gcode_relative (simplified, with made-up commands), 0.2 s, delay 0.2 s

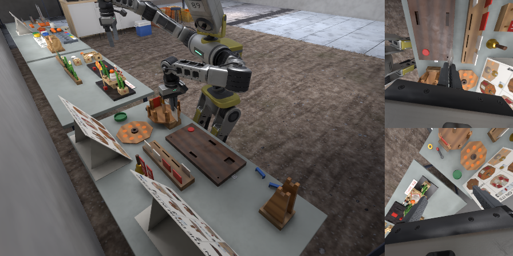R 510 -210 472, 0 0 -100, 34 94 0, 110. L 357 227 260, -1 -2 -100, 100 6 -1, 4. Base. Camera 623 1008 800, -33 -70 -63, -90 43 -1

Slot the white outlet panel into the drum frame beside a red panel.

T2 G91 G1 X-21.7 Y-45.8 Z-2.6 A-1.0 B0.2 C-6.4 S0.0
